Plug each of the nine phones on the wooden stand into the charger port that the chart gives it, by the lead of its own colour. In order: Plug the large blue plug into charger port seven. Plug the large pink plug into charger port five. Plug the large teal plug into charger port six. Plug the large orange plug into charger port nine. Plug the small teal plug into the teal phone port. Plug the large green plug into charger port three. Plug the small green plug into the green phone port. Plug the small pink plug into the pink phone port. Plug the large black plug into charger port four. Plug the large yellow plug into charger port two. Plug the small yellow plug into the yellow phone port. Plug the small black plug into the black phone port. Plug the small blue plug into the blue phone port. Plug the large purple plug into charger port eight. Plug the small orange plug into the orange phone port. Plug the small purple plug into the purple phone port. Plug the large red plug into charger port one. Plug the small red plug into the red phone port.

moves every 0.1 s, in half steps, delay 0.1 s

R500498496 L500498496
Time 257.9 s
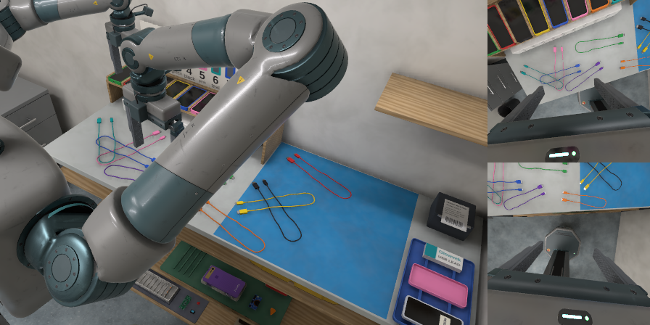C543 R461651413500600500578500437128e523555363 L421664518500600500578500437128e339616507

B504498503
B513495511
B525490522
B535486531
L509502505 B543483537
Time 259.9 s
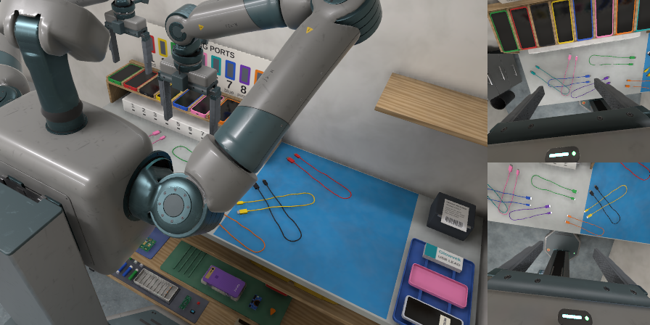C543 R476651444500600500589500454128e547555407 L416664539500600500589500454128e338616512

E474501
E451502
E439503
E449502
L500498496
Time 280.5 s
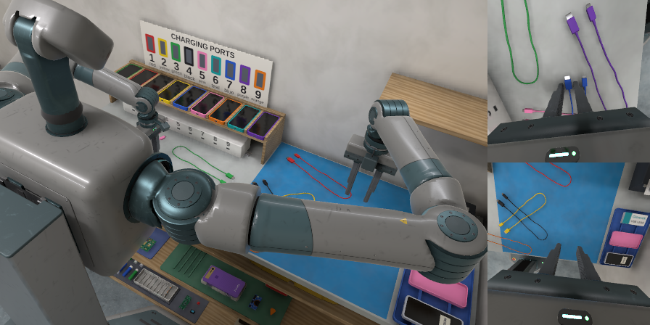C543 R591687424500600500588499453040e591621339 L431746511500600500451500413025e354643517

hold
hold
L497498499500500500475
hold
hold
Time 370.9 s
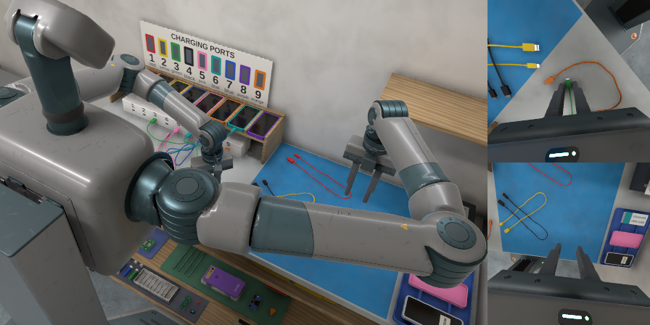C543 R590687424500600500589499454040e591624339 L489745469500600500409500459021e417654510

hold
L497498499500500500490
hold
hold
L499498498500500500497
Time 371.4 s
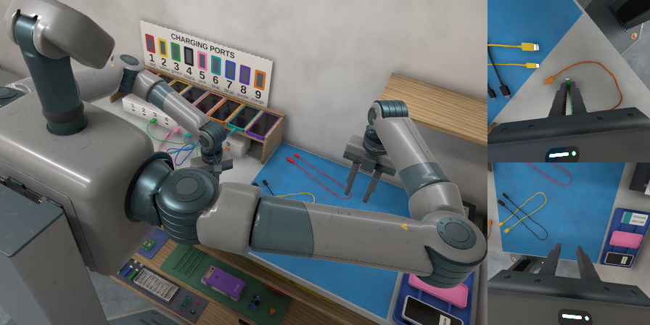C543 R590687424500600500589499454040e591624339 L489745469500600500409500459012e417654510

L499500498
L497502499500500500494
L497506499500500500494
hold
L497508499
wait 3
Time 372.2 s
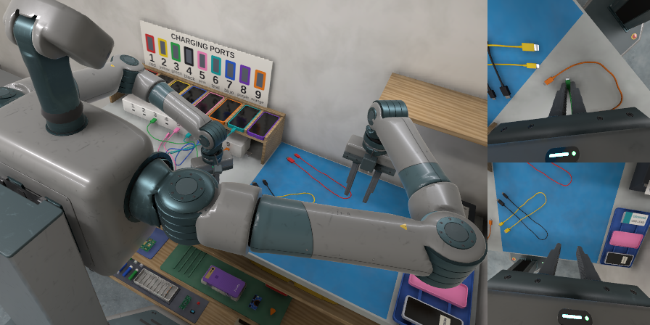C543 R590687424500600500589499454040e591624339 L489745469500600499409500459011e417654510

L497498499500500500500
hold
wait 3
L497504499
L497508499502500499500
hold
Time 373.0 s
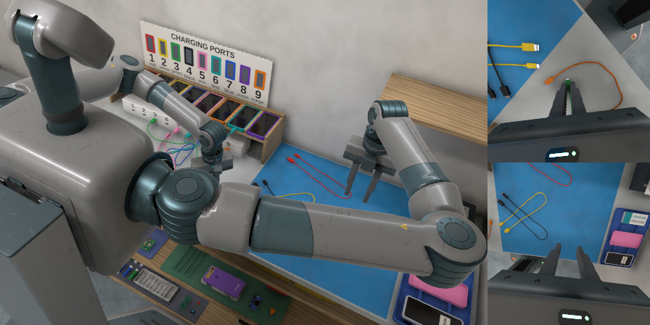C543 R590687424500600500589499454040e591624339 L489745469500600499409500459011e417654510

hold
hold
L496484500
L490454503501496502500
L473414514500484500500
L452384525500472500500
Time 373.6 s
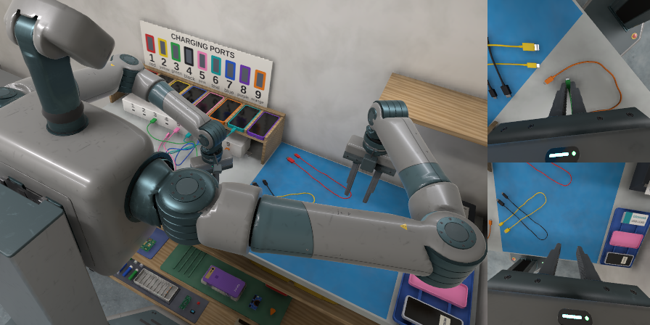C543 R590687424500600500589499454040e591624339 L489743470500600500409500458011e417653511

L433372535500460500500
L422368541498454501500e418418534
L414372547498450501500e408416530
L408382553499448503500
L392408561499444503500
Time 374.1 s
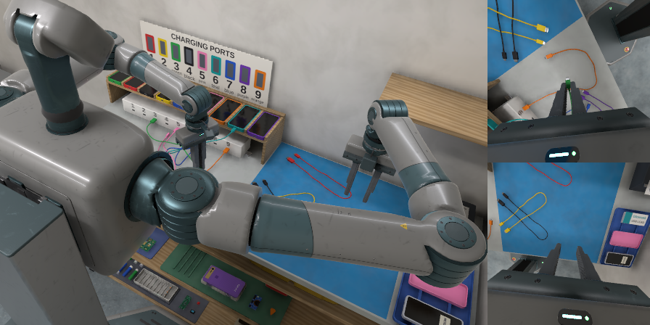C543 R590687424500600500589499454040e591624339 L476717477501600500424501435011e401637518

L378436569499440503500
L364466576498438501500
L359486581500438500500
L358496582500438500500e336494480
L359498581501438502500e342496470
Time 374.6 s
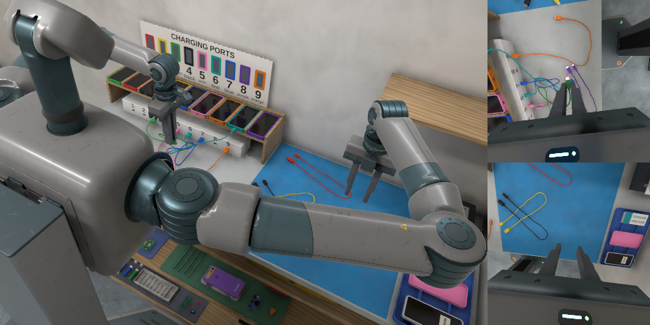C543 R590687424500600500589500454040e591624339 L450704492501600500460500409011e369629520

L361498580499438503500e346496461
L361500580499438503500e353496453
L359500581500438500500
L359500581500438500500
L358498579501440502500
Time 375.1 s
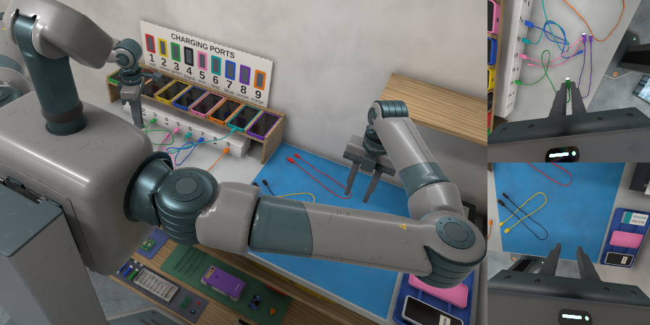C543 R590687424500600500589500454040e591624338 L420704510501600500505500400011e335628511

L358498579501440502500
L361498580501440502500
L362500582501438502500e418498439
L362500582501438502500e429494442
L362498582501438502500
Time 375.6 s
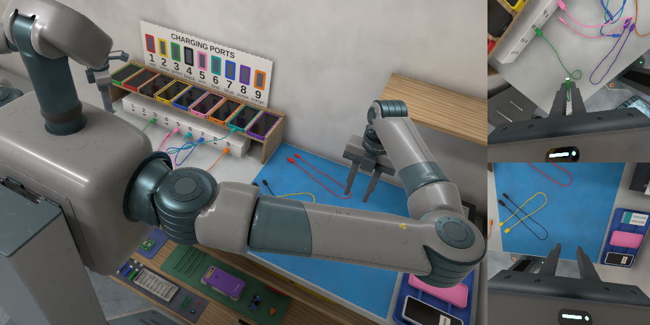C543 R590687424500600500589499454040e591624339 L390704528501600499549499413011e311628496

L363500583501440502500
L372500588501442502500
L403502603503448501500
L441504619503458501500
L490508627503474501500e568500566
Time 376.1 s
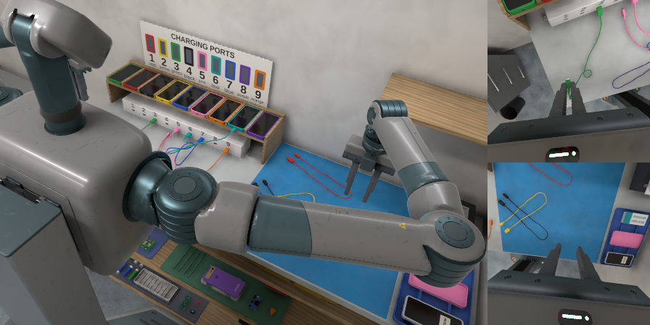C543 R590686424501600500589499454040e591624339 L363704547501600499582499443011e302628488

L528510626501486502500e595500581
L553510621e611502586
L561510617e621508583
L559520604e616514570
L551532588e610520560
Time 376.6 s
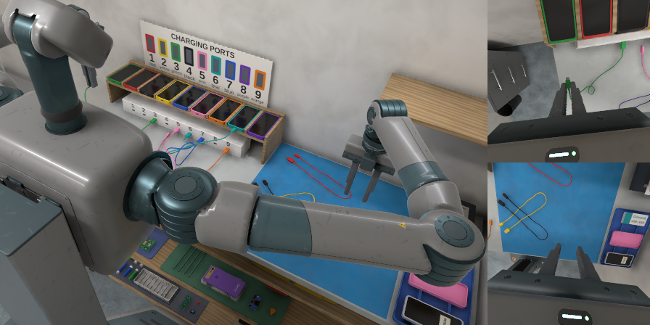C543 R590687424501600499589499454040e591624339 L366707574501600498589498454011e320629503

L537542562
L524542537
L515532515
L507518505
hold
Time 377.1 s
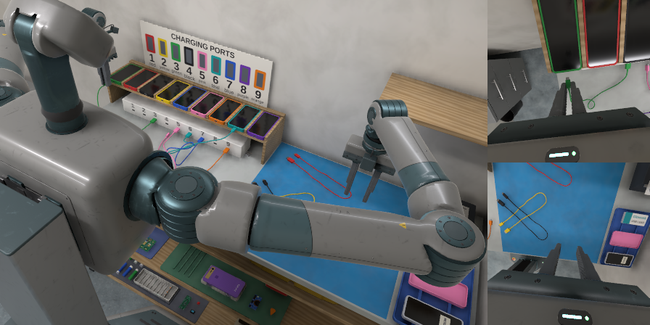C543 R590687424501600500589499454040e591624338 L373715587500600499589499454011e336633511

hold
L501500497
hold
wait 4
L501496502503500501500
L503496505
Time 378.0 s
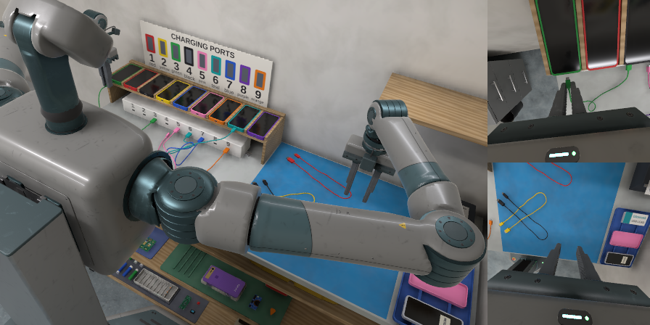C543 R590687424501600500589499454040e591624338 L374716588500600500588499453011e337634512

L505496509
L505496509
L504498507
L504498507
L504498507
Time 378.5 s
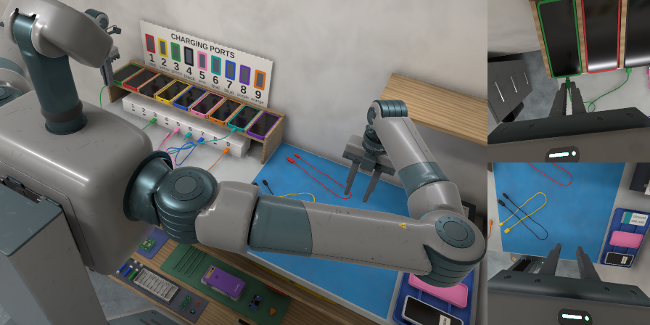C543 R590687424501600500589499454040e591624339 L375715590500600501589500453011e339634513

L506498511
L507498512
L507500514
L509500518
L510500519
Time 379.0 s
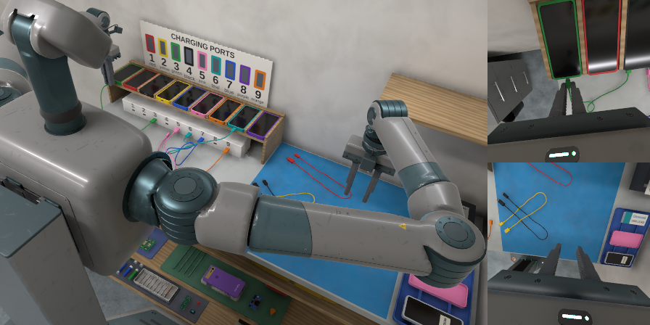C543 R590686424501600500589499454040e591624339 L375715591500600499589500453011e342634514

hold
hold
hold
L507500514
L508500516
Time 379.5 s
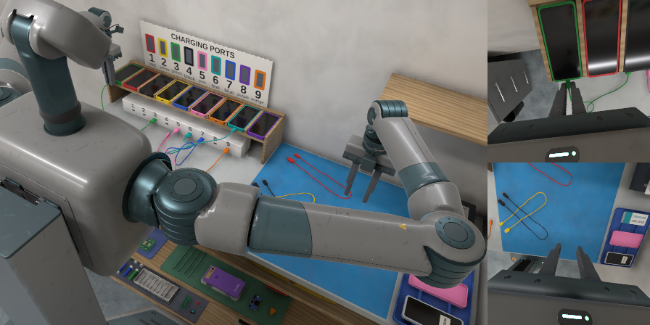C543 R590687424501600500589499454040e591624339 L376715592499600499588500453011e345635515

hold
hold
hold
L504500507
L500500500505500497512
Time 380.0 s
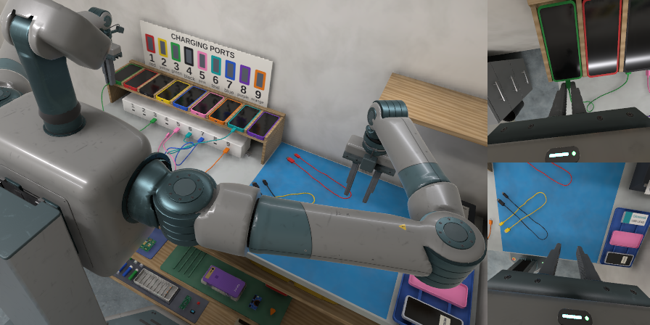C543 R590686423501600500589499454040e591624339 L376715592499600498589500454011e346635515

hold
hold
L496494493
hold
hold
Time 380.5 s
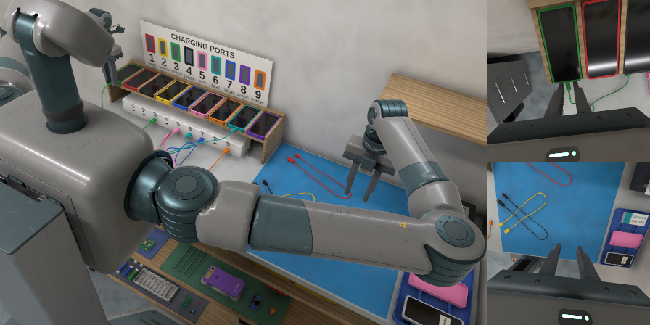C543 R590687424501600500589499453040e591624338 L376715592500600500588500453023e343634514

hold
hold
L499500498
hold
hold
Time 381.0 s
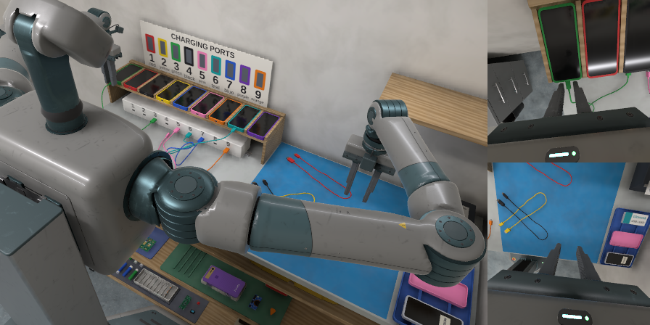C543 R590687424501600500589499454040e591624339 L376715592500600500589500453023e342634514

hold
hold
hold
L495474491
L491450478
L487434446
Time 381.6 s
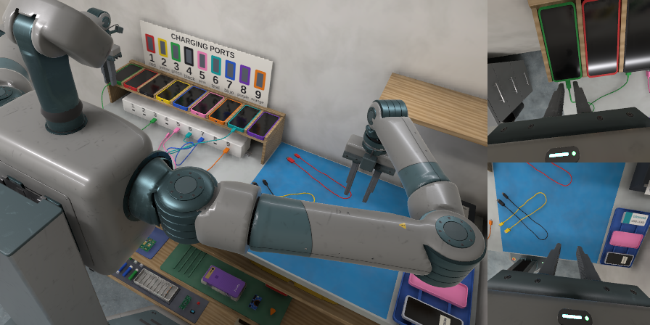C543 R590687424501600500589499454040e591624338 L376715592500600500588500453023e342634514

L489436411499498498504e412464461
L527454397499496498500e431472468
L576472399499494498507e473482487
L622490409497494499500e519494510
L642500418497492499510e542498523
